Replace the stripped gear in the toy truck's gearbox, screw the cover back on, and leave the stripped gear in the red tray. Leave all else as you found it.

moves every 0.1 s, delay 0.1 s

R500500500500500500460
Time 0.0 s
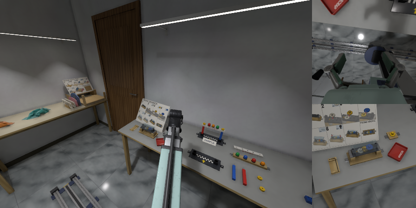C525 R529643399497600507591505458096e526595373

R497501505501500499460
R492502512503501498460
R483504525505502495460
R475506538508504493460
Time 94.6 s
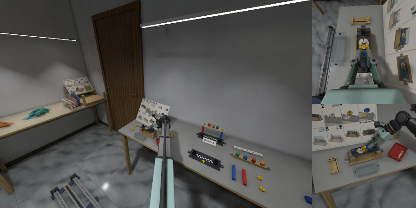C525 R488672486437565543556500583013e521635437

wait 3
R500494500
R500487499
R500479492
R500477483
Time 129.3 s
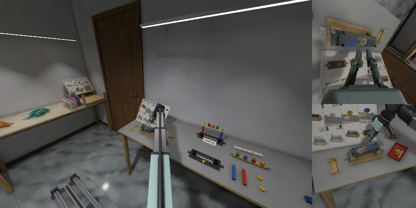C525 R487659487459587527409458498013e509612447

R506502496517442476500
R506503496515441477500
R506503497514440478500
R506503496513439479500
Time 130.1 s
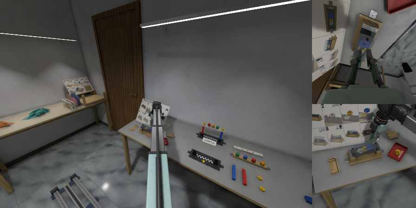C525 R492660484481597513497513401013e502609452

R506503496503436485500
R506502496501436486500
R506502496500437488500
R505502496499441489500
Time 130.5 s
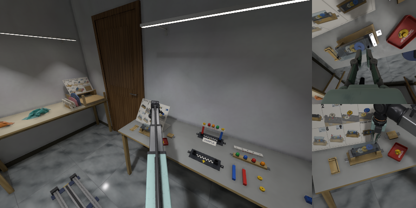C525 R494661482492600505570509429013e499608455

R504502497498453492500
R503501498498467494500
R502501499498482497500
R501500499499492499500
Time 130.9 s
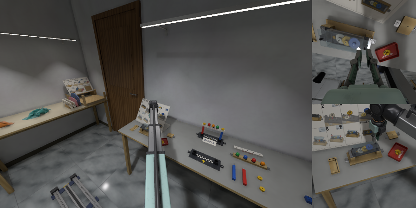C525 R495662481500600500597500476013e496609456

hold
hold
hold
R500508500
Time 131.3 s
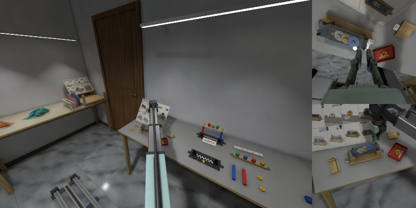C525 R495662481500600500598500480013e496608457

R500515500
R500518500
R500515500
R500510500
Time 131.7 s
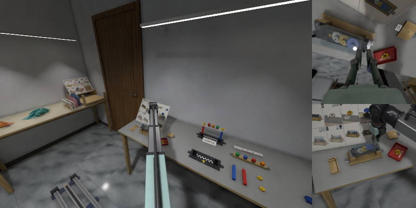C525 R495666481500600500598500480013e496612456

R500507501
hold
hold
hold
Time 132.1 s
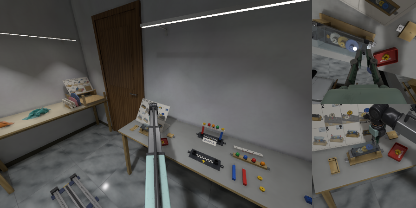C525 R495669481500600500598500479013e496615457

R500500500500503500487
R500500500500523500500
R500500500500545500500
R500500499500561500500
R500500500500566500500
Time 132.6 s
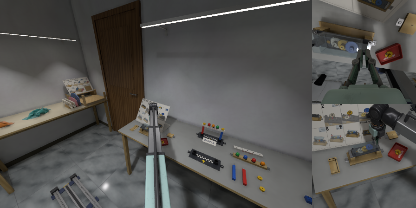C525 R495669481500600500586500448006e496615457

R500500500500567500500
R500500500500567500500
R500500500500567500500
R500500500500568500500
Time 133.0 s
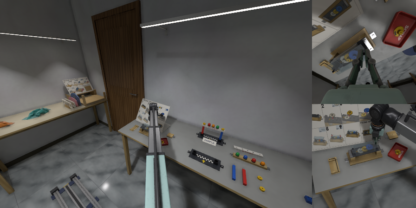C525 R495669481500600500521500402005e496615456

R500500500500568500500
R500500500500568500500
R500500500500567500500
R500500500500567500500
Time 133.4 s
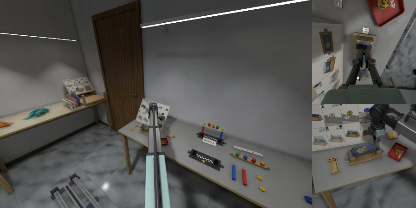C525 R495669481500600500442500419005e496615456

R500500501500567500500
R500500501500568500500
R500500501500568500500
R500500501500568500500
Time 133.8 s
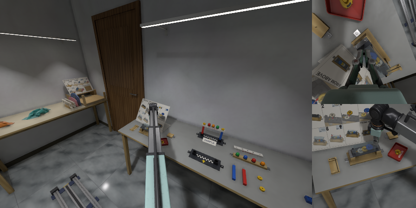C525 R495669481500600500403500478005e496615456

R500500501500567500500
R500500501500567500500
R500500501500567500500
R500500501501568500500
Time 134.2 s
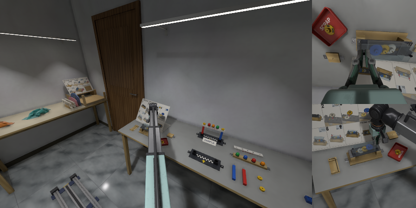C525 R495669481500600500418500557005e496615457

R501500500501568500500
R501500500500568500500
R501500500500567500500
R501500500500567500500
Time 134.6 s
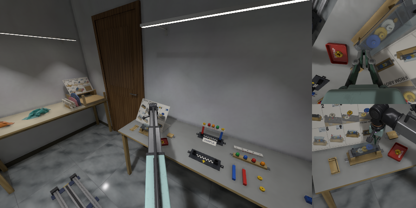C525 R495669481500600500486500599005e496615456

R501500500500567500500
R501500500500568500500
R500500500500568500500
R500499500500564500500
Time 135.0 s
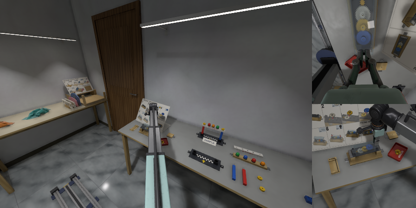C525 R495669481500600500571500570005e496615456

R500499500500544499500
R500499500500522499500
hold
hold
